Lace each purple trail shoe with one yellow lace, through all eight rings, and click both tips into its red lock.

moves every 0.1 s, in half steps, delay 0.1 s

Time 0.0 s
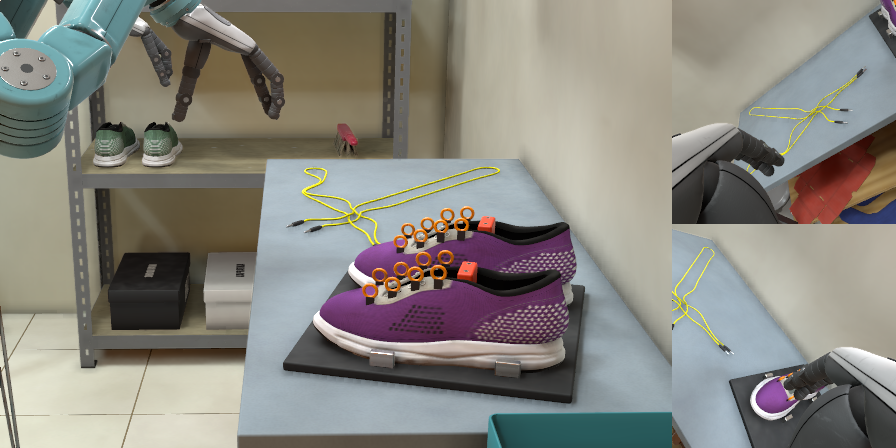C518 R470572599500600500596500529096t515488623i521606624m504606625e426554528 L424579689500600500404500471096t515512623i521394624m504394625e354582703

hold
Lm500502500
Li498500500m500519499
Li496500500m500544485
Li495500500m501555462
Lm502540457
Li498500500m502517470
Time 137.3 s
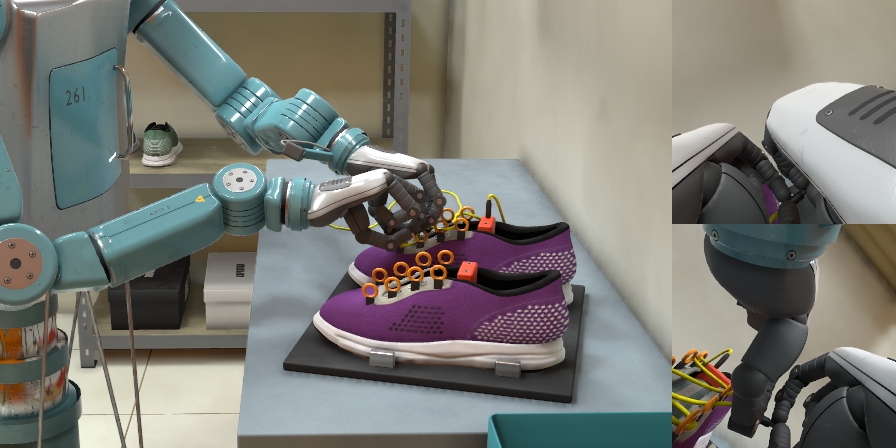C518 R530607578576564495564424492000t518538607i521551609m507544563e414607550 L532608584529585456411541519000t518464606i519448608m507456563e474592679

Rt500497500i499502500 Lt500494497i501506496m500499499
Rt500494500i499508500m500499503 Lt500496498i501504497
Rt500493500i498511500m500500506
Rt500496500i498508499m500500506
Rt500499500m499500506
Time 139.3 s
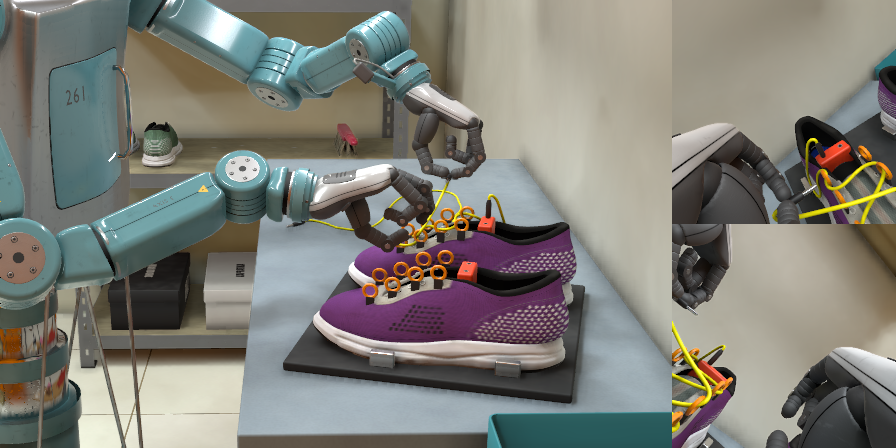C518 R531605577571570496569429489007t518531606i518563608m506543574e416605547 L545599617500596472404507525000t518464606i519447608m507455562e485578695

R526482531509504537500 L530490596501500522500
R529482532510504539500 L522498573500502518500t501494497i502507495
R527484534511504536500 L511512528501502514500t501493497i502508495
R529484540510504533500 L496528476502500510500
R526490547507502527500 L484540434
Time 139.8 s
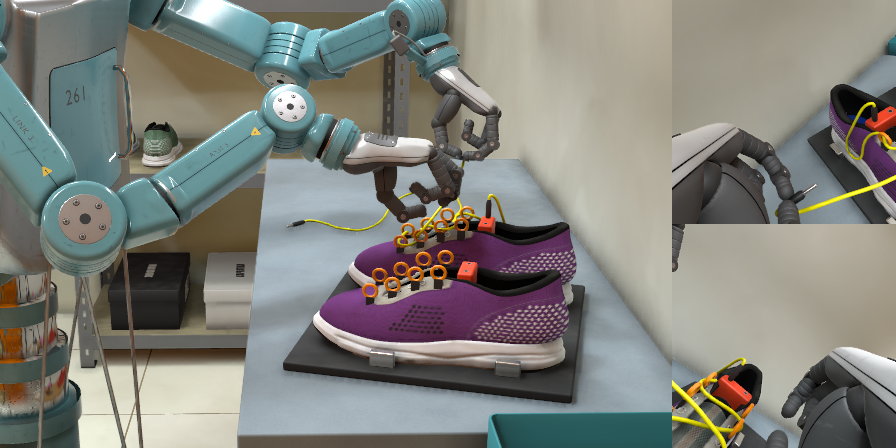C518 R537601585546589501587455481007t518531606i518563608m506543574e434596551 L550599634484595473404491526000t518464606i523448608m507455562e486573704

R523500558504502517500 L477544415t501496498i497504497
R518512557502502508500 L477542417
R512520540500500502500 L481534433
R505522519 L488522453i499504497
R502520508 L493512473
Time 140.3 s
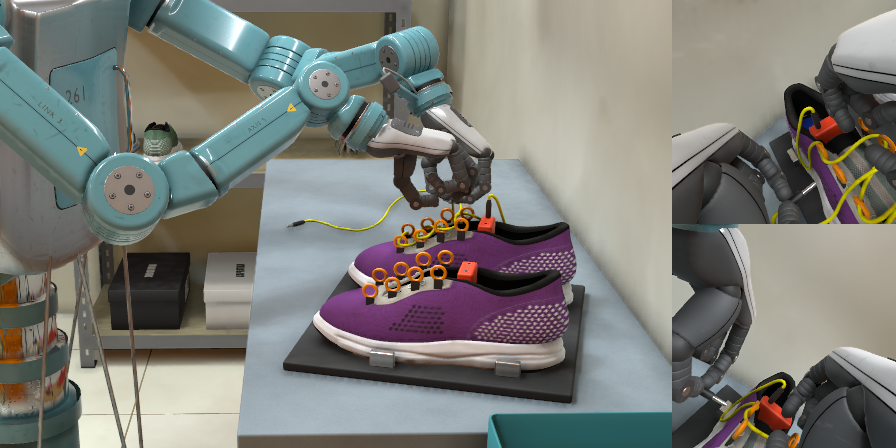C518 R541603598536593502592466479007t518531606i518563608m506543574e444591563 L545609615482595474404489526000t518464606i520448608m507455562e486577691

R501512504 L497504486
R500504502 L499502496
hold
hold
R500502502 L500500498502506500500
L500500494501510498500
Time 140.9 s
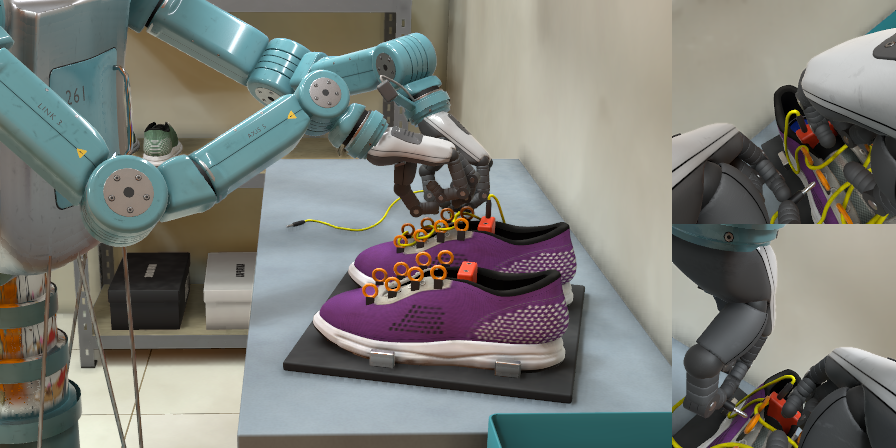C518 R542605598536593503592465480007t518531606i518563608m506543574e443591564 L545610612483595474404490526000t518464606i519447608m507455562e485577688

R501506504 L501500487501510498500
R501508506 L498500484502508500500
R502508508 L496500484502506500500
R501508506 L496500484
R501508504 L496498484
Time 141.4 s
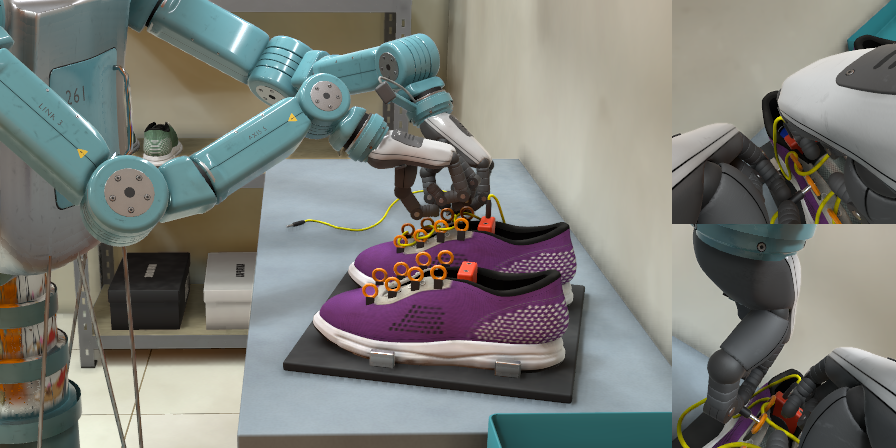C518 R542607600536593503592465480007t518531606i518563608m506543574e443592565 L544610610482596477406490533000t518464606i519447608m507455562e486576686

R500508502 L496498484
R500506502 L498498490
R500504502 L499500494
Lt500495498
L500500498
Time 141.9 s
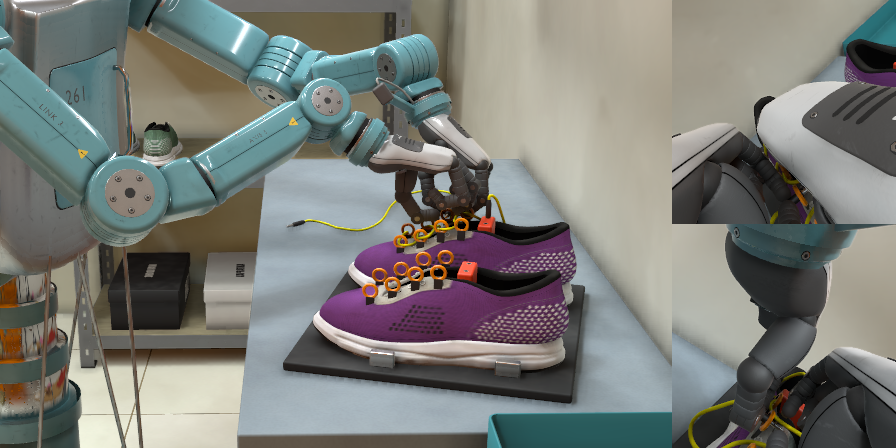C518 R542609600536593503592465480007t518531606i518563608m506543574e443592565 L544610607482596477406490533000t518464606i519447608m507455562e486576683

hold
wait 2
Rt500503500i500497500
Rt500505500i501495500
hold
Ri501495500
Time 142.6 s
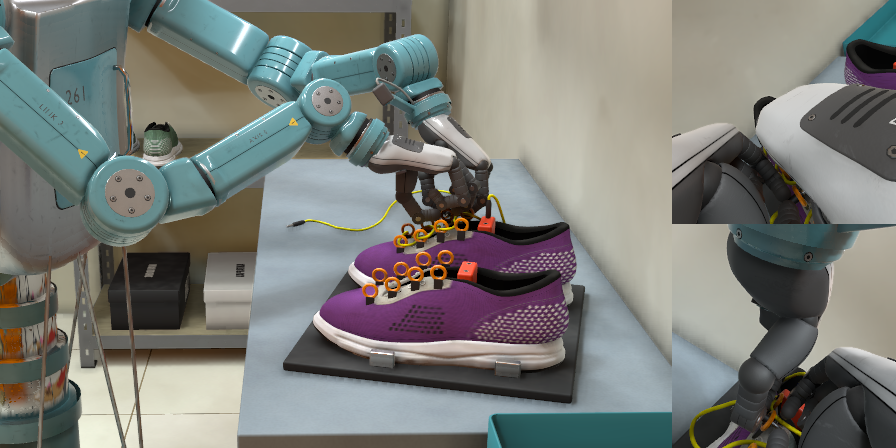C518 R542609600536593503592465480003t518533607i518560608m506543574e443592565 L543610607482596477406490533000t518464606i519447608m507455562e486576683

Ri500495500
Rt500501500i500495500
Rt500502500i500495500
Rt500503500
Rt500503500
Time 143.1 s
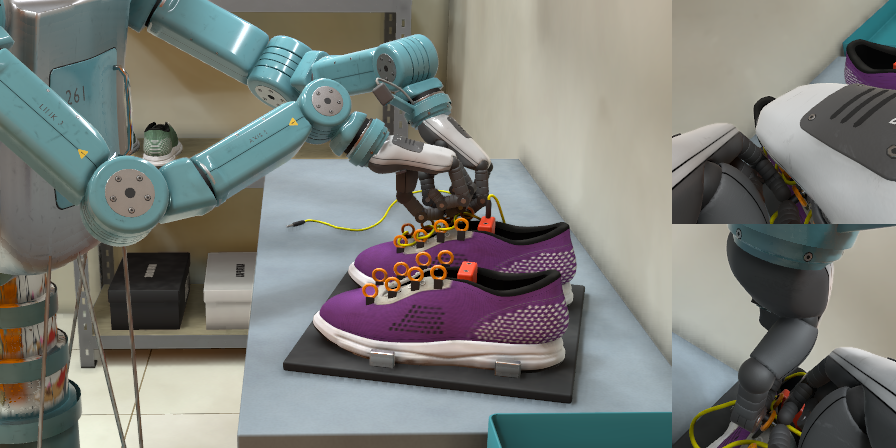C518 R542609600536593503592465480000t518537607i519553608m506543574e443592565 L543610606482596477406490533000t518464606i519447608m507455562e486576683

Rt500504500
Rt500501499i500498499
Rt501505497i502494496m500500498
Rt501509494i502490493m500500497
Rt501510493i502489492m500500497 Lt500494497i501505497
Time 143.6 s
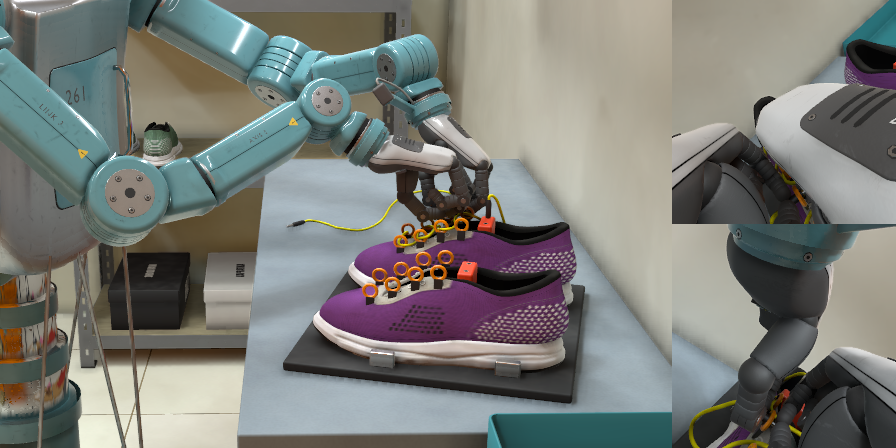C518 R542609600536593503592465480000t518539607i519552609m506543573e443592565 L544610607482596477406490533000t518464606i519447608m507455562e486576683

Rt501511493m500500497 Lt500493497i501506497
Rm500500497 Li501507496
Rm500500497 Lt501495497i501504497m500500502
Rm500500497 Lt500500499i500498499m500500504
Lt500504500i499492499m500501507
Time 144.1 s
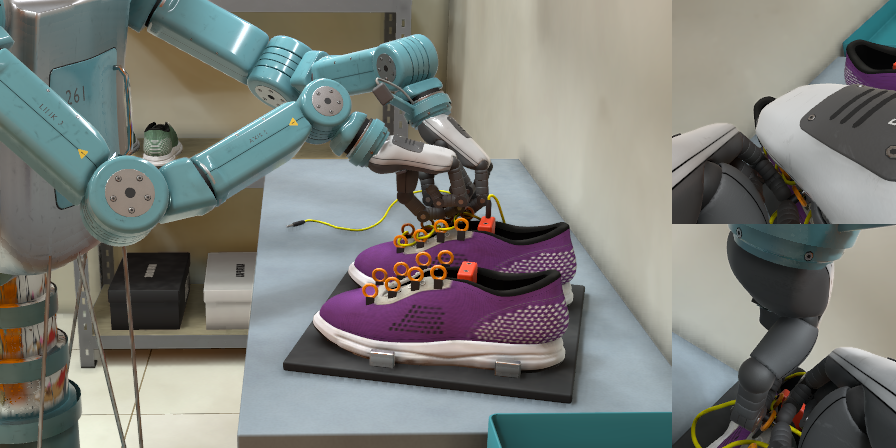C518 R542609600536593503592465479000t518539606i519552608m506543568e443592565 L543610606482596477406490533000t518463606i519447608m507455563e486576683

Rm500500497 Lt500505501i499491500m500502509
Lt500505501i499492501
Lt500502501i499495501
Rm500501498 Li500496500m499500502
Li500498500
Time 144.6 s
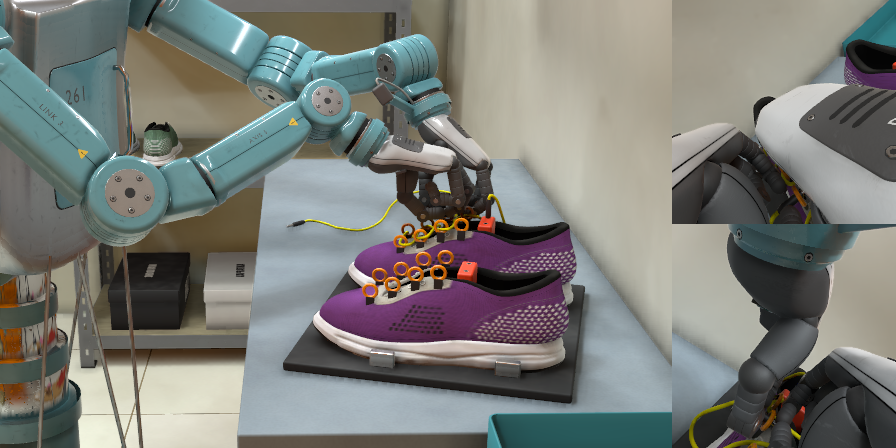C518 R542609600536593503592465480000t518539606i519552608m506544565e443592565 L543610606482596477406490533007t518469607i518437608m507457573e486576683

R500500498 L500498500498500500500t500500499
R499500496496500501500e505494495 L500496500496498501500
R498498492488500503500e509488494 L500490502490496500500i500501501
R499494486481500505500 L501484504482492500500i500501500
R498492484477500506500 L500480506478492501500i500502500e496512532
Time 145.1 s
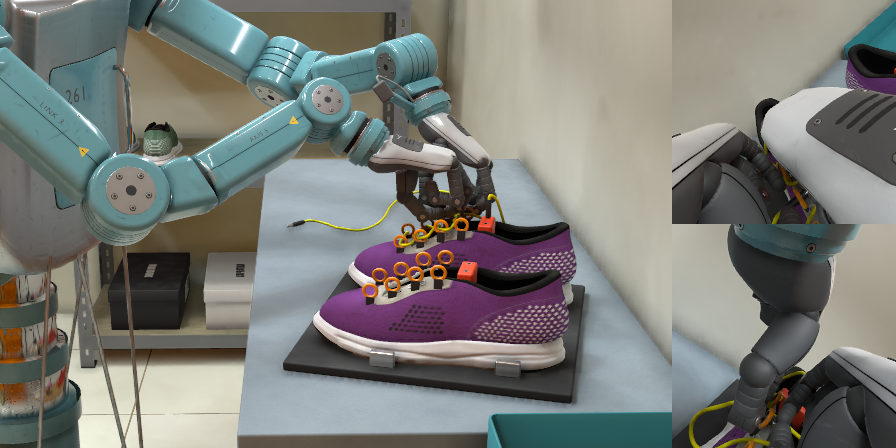C518 R542608600535594499592465481000t518539606i519552608m506545563e444591565 L544609606482595473406491532007t518468606i518435608m506457574e485576684

R496490484475500506500 L500480506476492504500
R497488486474500504500 L500482500476492504500
R497486486474498502500 L498488490477494506500
R497486486478498501500 L496494484479498505500
R496488484484500502500 L497498480481500507500
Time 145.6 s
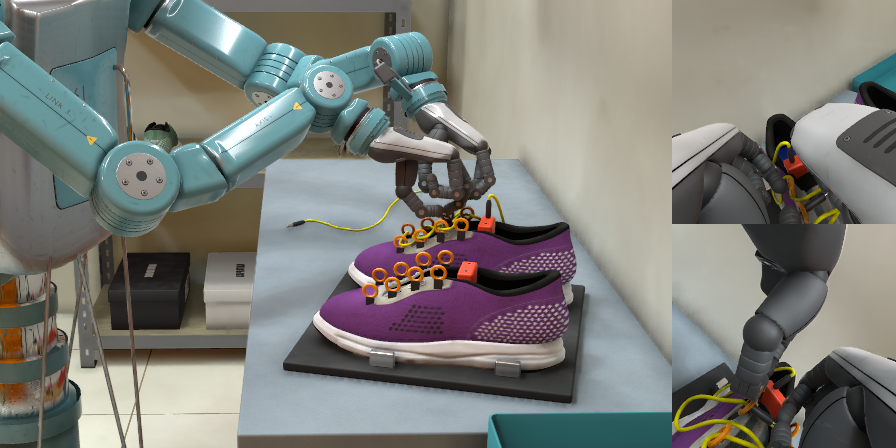C518 R541605594531592477593466490000t518539606i519552608m506545563e447587564 L543603605482586452404494527007t518469606i518437608m506457574e483581690

R495490487491498498500 L497498478483500504500
R495488487494496493500 L495496479484498500500
R495490489500494484500 L493498481489496490500
R496492493504490474500 L494498485495494481500
R497494497505488472500 L493498487500490475500
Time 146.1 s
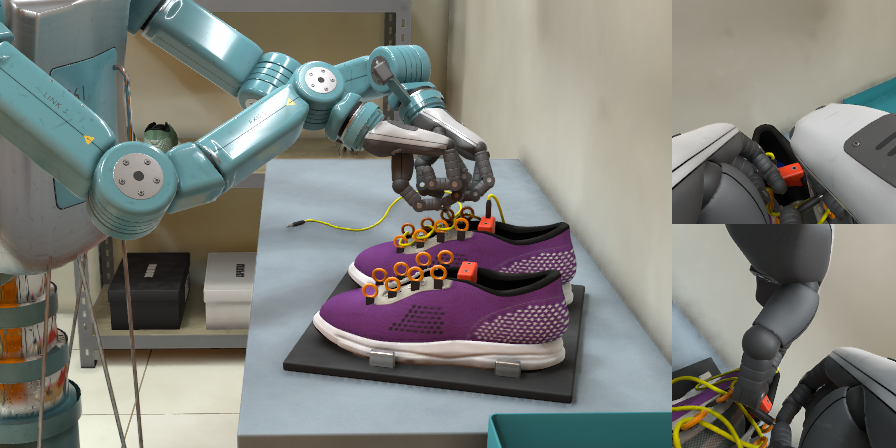C518 R540602591537589472592460494000t518539606i519552608m506545563e445588560 L542602600482579441404498526007t518469606i518437608m506457574e481584689

R497494497504490474500 L493498487502490475500
R498496499504494483500 L493502489501492479500
L496504491499496488500
L496506493
L499506494
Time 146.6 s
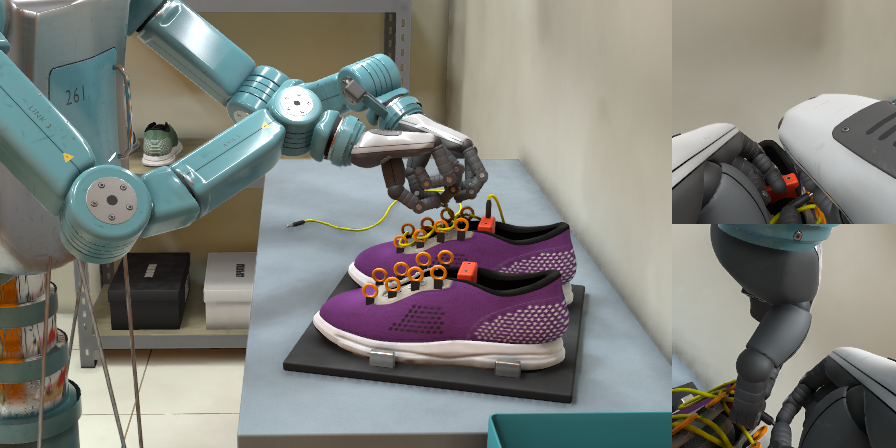C518 R540601591554581478583445499000t518539606i519552608m506545563e439593555 L541603597501580440403516520007t518469606i518437608m506457574e477589689

L499506496502500500500
L500502498
hold
hold
Lt500499501i500502500
Lt500496501i501505500
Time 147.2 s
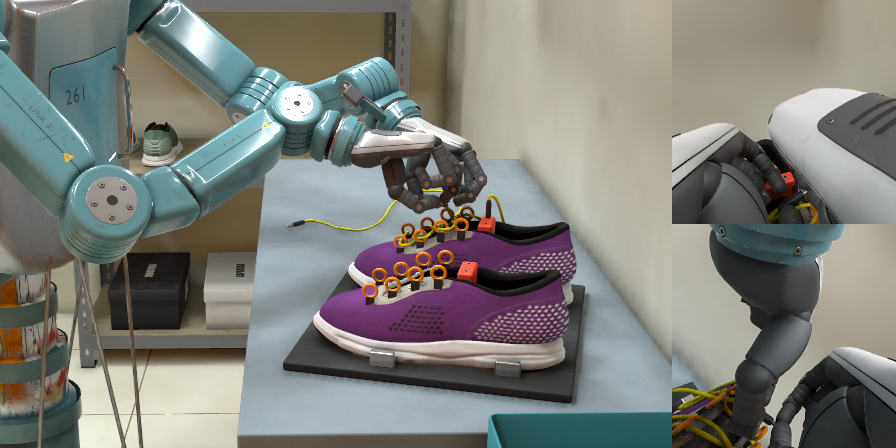C518 R540601591554581478583445499000t518539606i519552608m506545563e439593555 L541604596501581441403516520007t518469606i518437608m506457574e477589688

L501500498t500496500i501505500
Li501506500
Lt500498500i500506500
Lt500498500i500506500
Lt500502500i500501499
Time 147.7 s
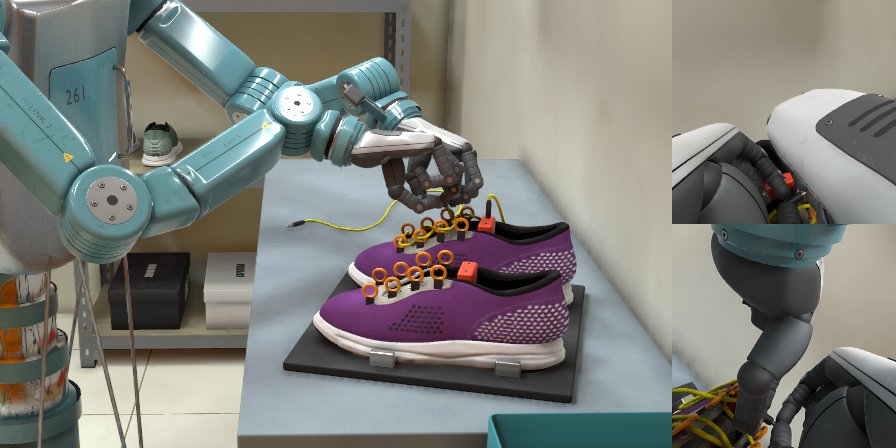C518 R540601591554581478583445499000t518539606i519552608m506545563e439593555 L541603596501581441403516520000t518464607i519446609m506457574e477589688

Lt500500499i500502498m500500499
Lt500499498m500500497
Lt501496498i501504498
Li501504498m500500497
Lt501496499i501505498m500500497
Lt500495498m500500497
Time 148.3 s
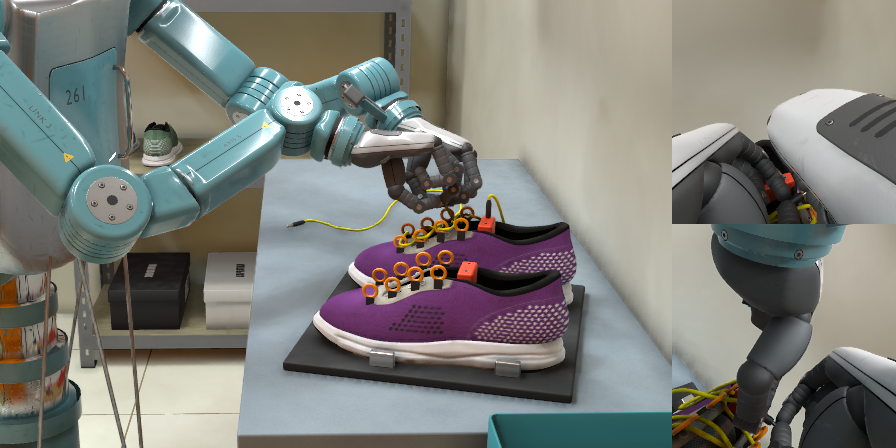C518 R540601591554581478583445499000t517539606i519552608m506545563e439593555 L541604596501581441403516520000t518464606i519447607m506457570e477589688

Lt500494498i501506497m500500497
Lt500493497i501507496m500500497
Lm500500497
Lm500500497
Lm500499498
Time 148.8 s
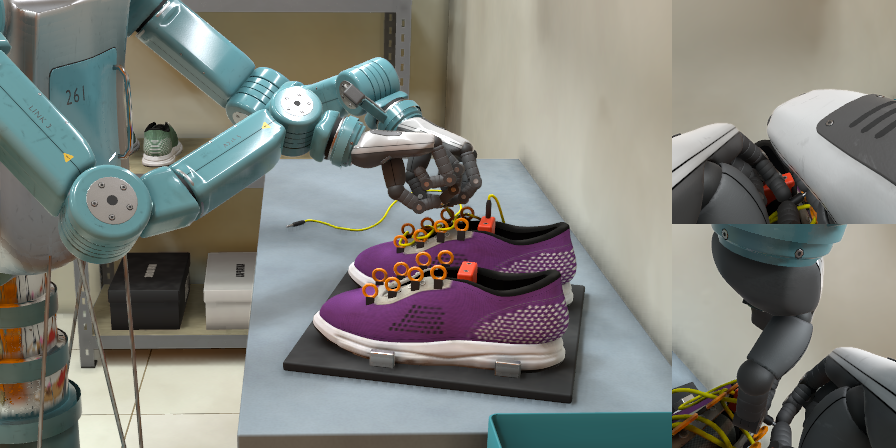C518 R540601591554581478583445499000t517539606i519552608m506545563e439593555 L541603596501581441403516520000t518464606i519447608m506457565e477589688

hold
Lm500499499
Rt502510494
hold
Rt501506497i501493496 Lt501492496i502508495
Rt500501499i500499499 Lm500500499
Rt500499500i500501500
R502500500t500499500i500502500
Rt500498500i500503501
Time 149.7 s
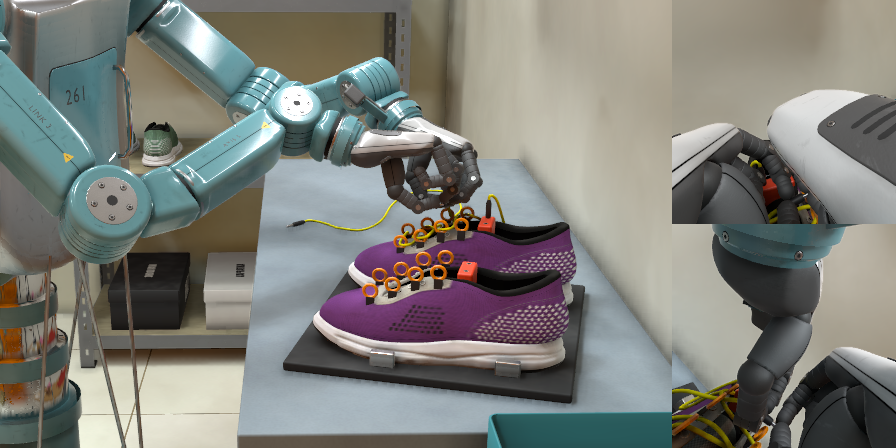C518 R540601591554581478583445499000t518538607i519552608m506545563e439593555 L541603596501581441403516520000t517464606i523447608m506455563e477589688

Rt500498500i500503500
Rt500493500i499509500m500499503
Rt500491501i499509499m500500506
Rt500490501m500500506
Rt500498500m500500506
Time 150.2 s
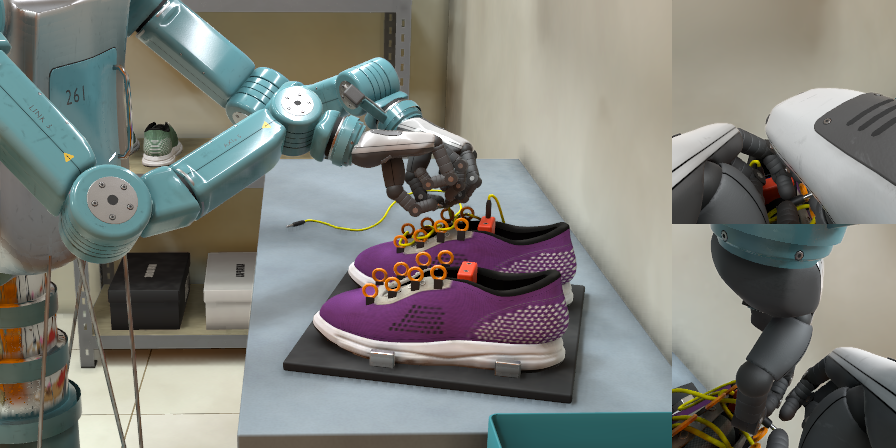C518 R540601591554581478583445499006t518531607i518561608m506544566e439593555 L541604596501581441403516520000t517464606i523447608m506455562e477589688

Rt500503499m500500505
Rm500500504 Lt503492496i498509494
R500500498
R498496492
R497492486m500500501
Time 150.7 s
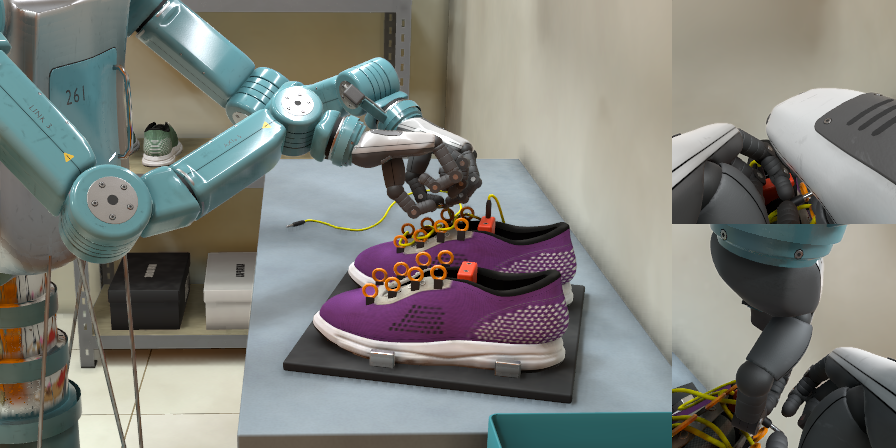C518 R540601591554581478583445499008t518530606i518564608m506544573e439593555 L541604596501581441403516520000t518464606i521447608m506455562e477589688

R496490483501500498500 L500500500501498498500
R498492482507498494500 L502498500507498494500
R501496485516496488500e482508476 L502498500516496488500
R503498489524494482500e474514478 L504496501524494482500
R505502488528494479500e469518485 L504494501528494479500
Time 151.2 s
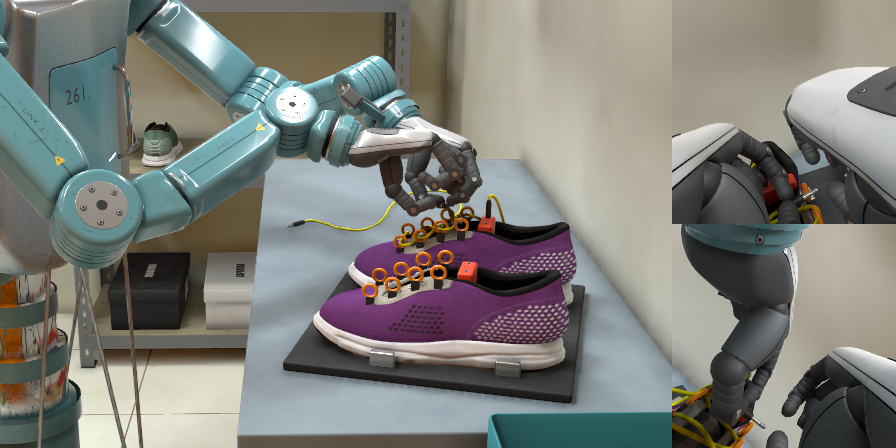C518 R540599587558580483581441497008t518531606i518564608m506544574e437593551 L542603596506583445404519519000t518464607i521447608m506455562e477589687

R506502490527494477500e467522492 L506494499530494478500
R508504490527494477500 L506496499530494478500
R508504490530494478500 L506498499530492478500
R508502490530494478500 L506498500528492479500
R506502492529494476500 L504496499528494479500
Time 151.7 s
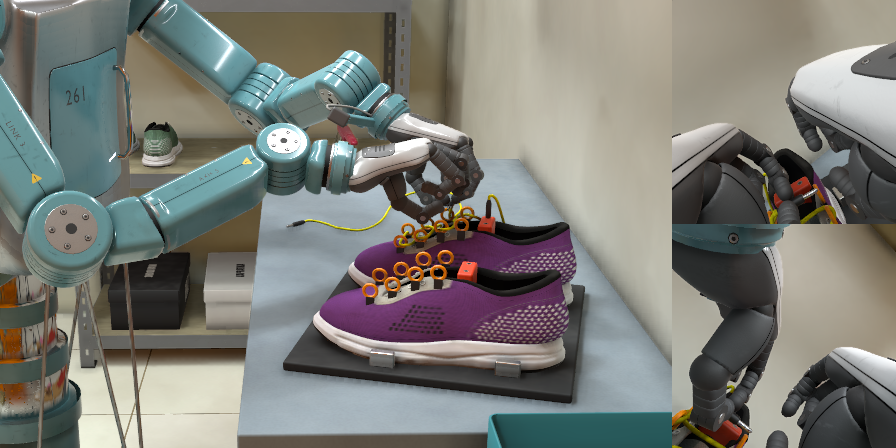C518 R542599585573569506568429484008t518531606i518564608m506544574e429599549 L544603597526592469408533520000t518464607i521447608m506455562e479586682

R508504492527494477500 L504498499530494480500
R508504492527494477500 L506498499530492480500e506484476
R508502490529494476500 L506498499530492478500
R506504492526494479500 L506500499528494479500
R505510497521496485500 L504500499526494481500
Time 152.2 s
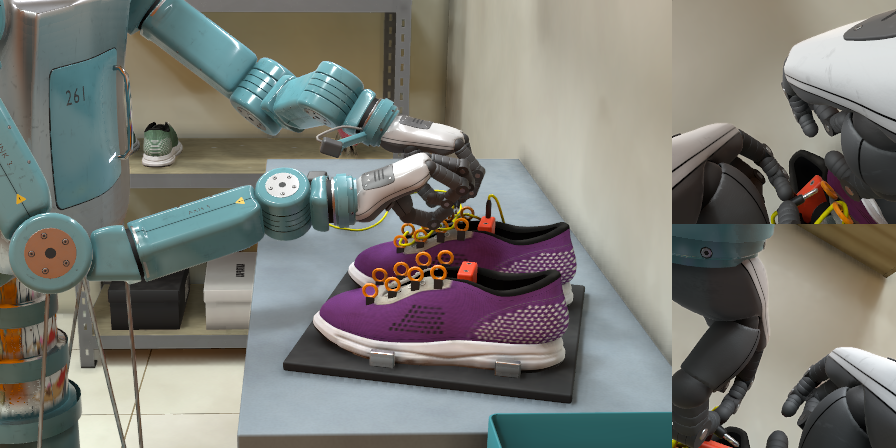C518 R545599584584548525554422468008t518531606i518564608m506544574e422606560 L546602598544589495414544524000t518464607i521447608m506455562e480583675

R504518501514498490500 L504504501521496485500
R503524505 L502508500512498491500
R502522508501500498500 L502510500t504492496
R501518506 L500508500
R501514504 L500504500500500500500
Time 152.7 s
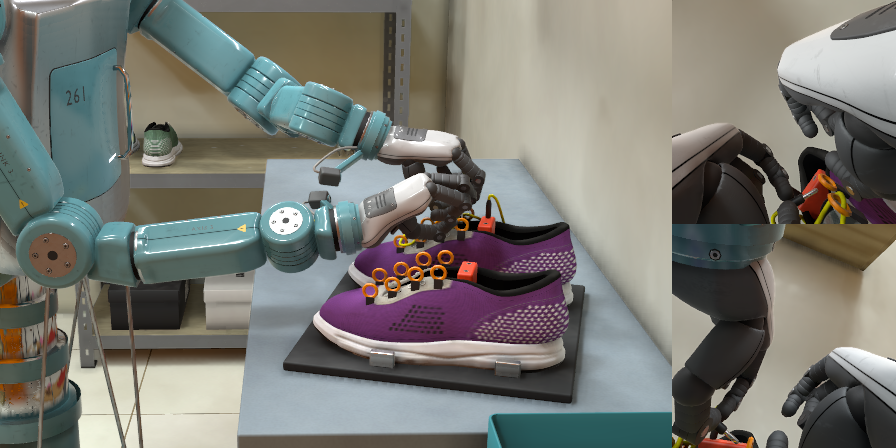C518 R546603584587538532549422461008t518531606i518564608m506544574e421608578 L547603598554583510418550529000t518464607i521447608m506455562e479582671

L500502500
hold
hold
hold
Lt501490494i500506496
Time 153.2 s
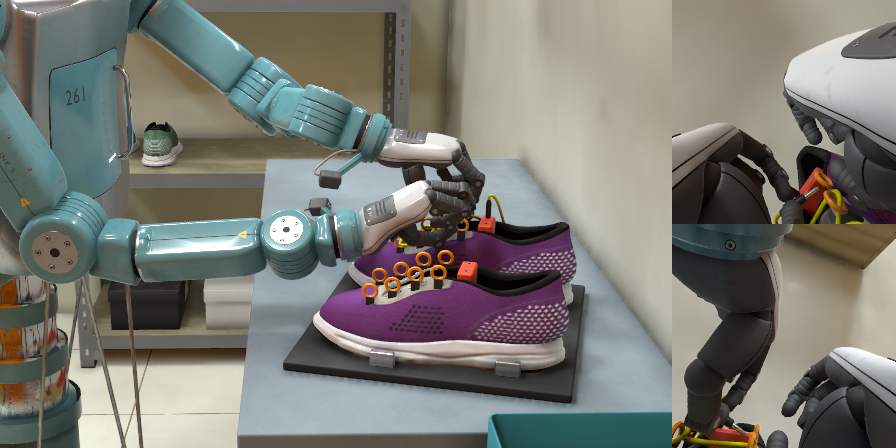C518 R546605585587538532548422461008t518531606i518564608m506544574e421608581 L547604598554583510418550529000t521465608i521449607m506455562e479582671

R500498500 Lt498491495i500505498
Lt498491496
Li500505498
hold
hold
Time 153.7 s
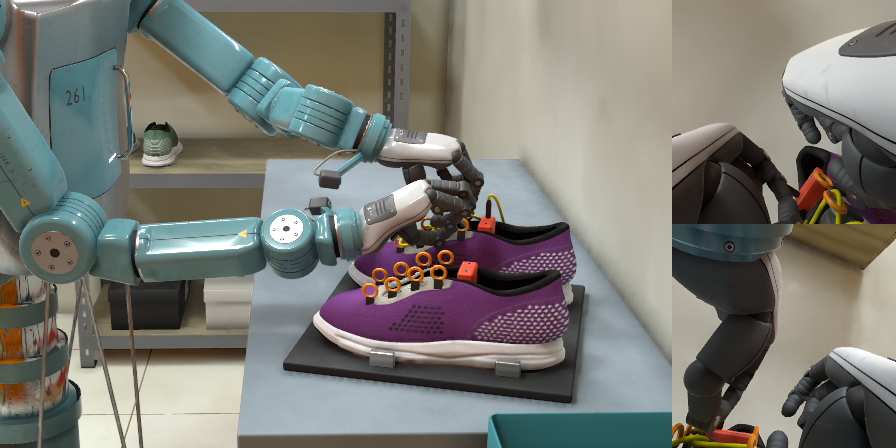C518 R546605585587538532548422461008t518531606i518564608m506544574e421608580 L547604598554583510418550529000t519461606i520451606m506455562e479582671

hold
Lt499493497i501504498m500499499
Lt499499499i500499500
Lm500500502
Lm500501504
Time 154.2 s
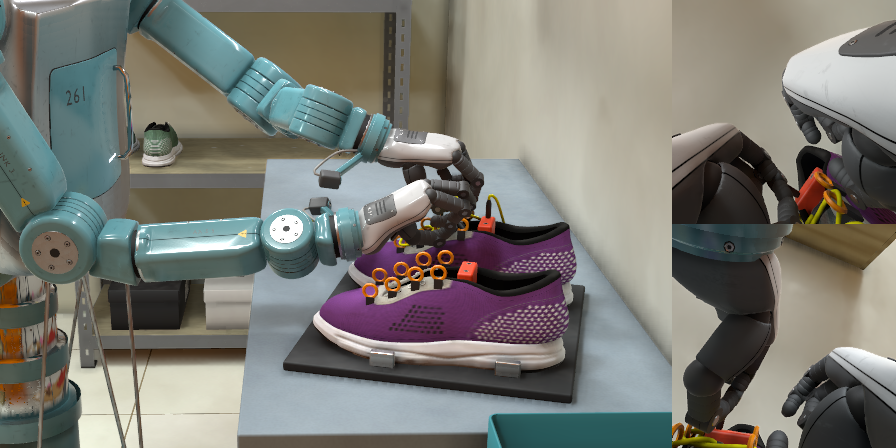C518 R546605585587538532548422461008t518531606i518564608m506544574e421608580 L547604598554583510418550529000t518461606i520450607m506455562e479582671

R498500492t500501500i500499500 Lt500500499i500499500m500501504
R496500483t500503499i500497499m500500498 L498498500t499503500i499495501m500501505
R492500469t500501500i500499500m500499500 L496496501t499506501i498490501
R487500458t500503499i500497499m500500499 L496496501t499505500i498490501m500502505
R486498460507498502500t500499501i500500501m500500501 L496496501m500502504
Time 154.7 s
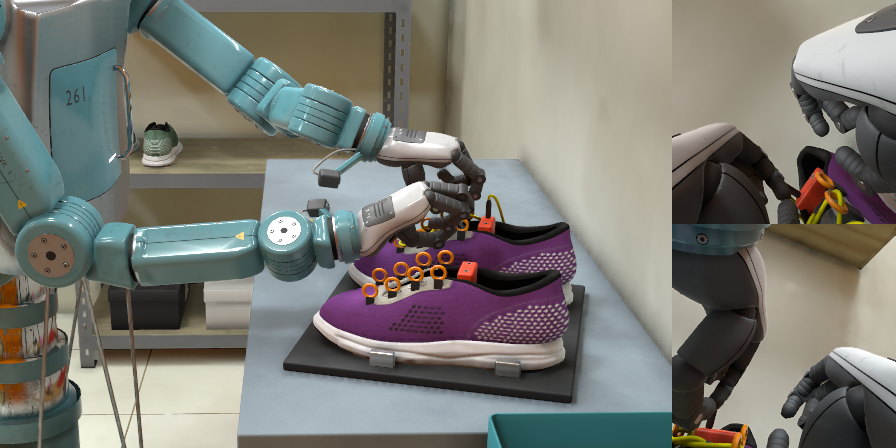C518 R545604581587538532548422461005t518532606i518562607m506544573e420609577 L547603598554583510418550529000t518464606i519444608m506456568e479582671

R485494475514494505500 L494496501t500501500i500498500m500501504
R485492491523490509500 L494496501
R486490503528488512500 L494496501m500499501
R486490510532486511500 L496498501497500503500m500499501
R484492512532486513500e495488448 L499502502491500506500m500499501
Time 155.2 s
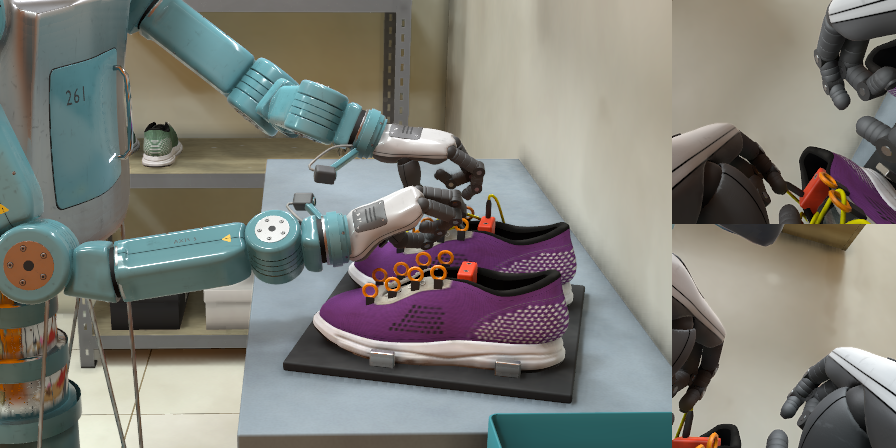C518 R541603577582537544556433452006t518532607i518562608m506543574e417608556 L546602599554583510418550529005t517467607i518438608m506458573e479583672

R487492514532486513500 L499504504487500507500m500499501
R489490515532486513500 L500504506486502510500
R494492516532486513500 L499506504484502510500
R500494518532486513500 L501506504484500510500
R507496521530486513500 L501508504484500510500
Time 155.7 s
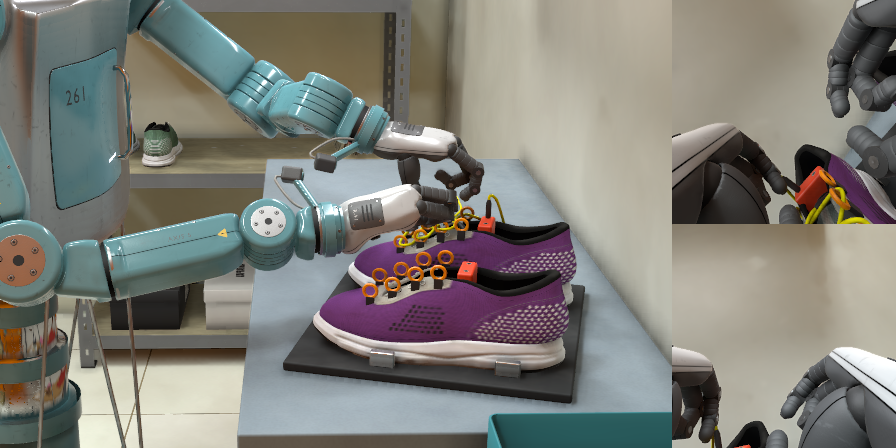C518 R538600581572530562568453444006t518532607i518562608m506543574e417605548 L545603599548588500415547524005t517467607i518438608m506457574e479584675

R510496522530486511500 L501508506484502510500
R507496519525490508500 L500508506484502512500
R503498514516494506500 L499506504484500510500
R502498508507496502500 L499508502488500509500
R500500502502498501500 L500510502491500506500
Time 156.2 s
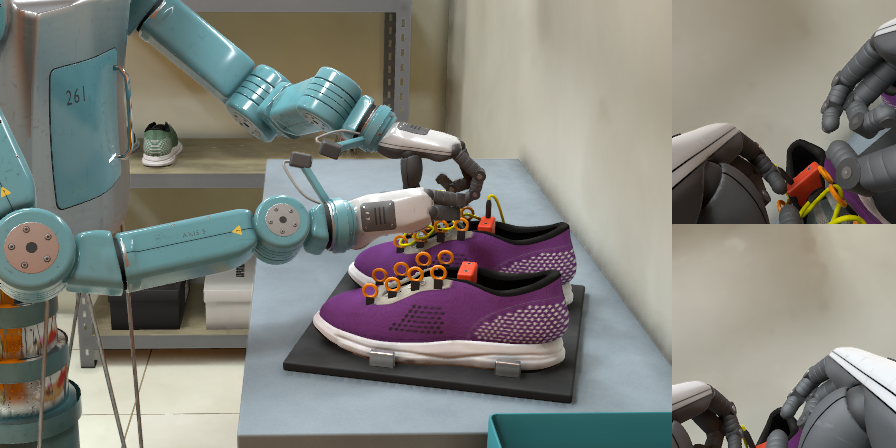C518 R539599586563520575577472442006t518532607i518562608m506543574e421601544 L545605600539591487411541519005t517467607i518438608m506457574e478587678

L500510502495500503500
R500500500 L500512502
L500512500
L500510500
L500506498
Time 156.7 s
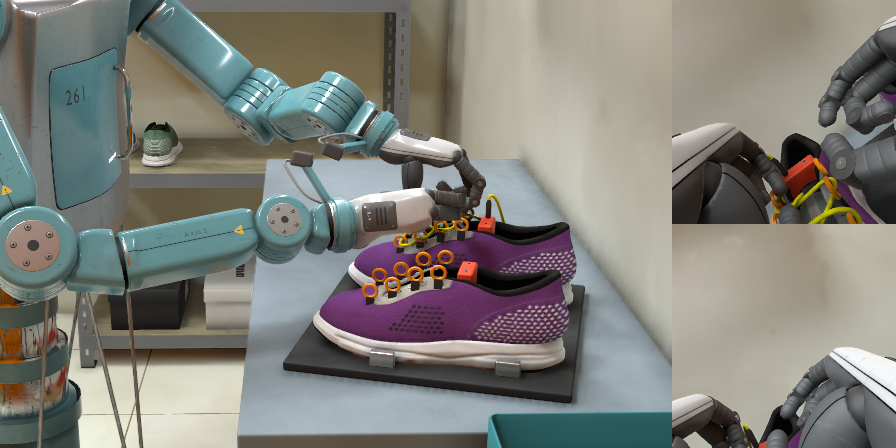C518 R539599587562520575578473443006t518532607i518562608m506543574e421601544 L545608600536592483410539517005t517467607i518438608m506457574e477588680

hold
hold
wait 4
R500500502
hold
hold
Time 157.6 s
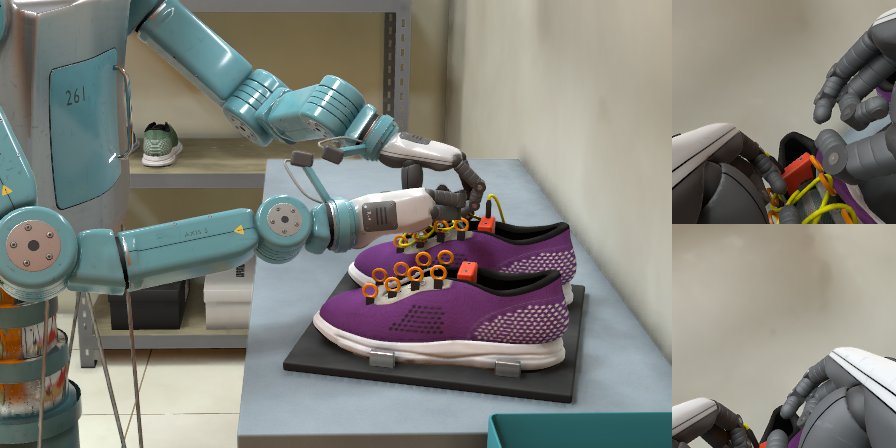C518 R539599587562520575578473443006t518532607i518562608m506543574e421601544 L545609600537592483410539517005t517467607i518438608m506457574e477588679

hold
Lt500495500i500504500
hold
Li500504500
Li500504500
Li500504500
Lt500499500i501505500
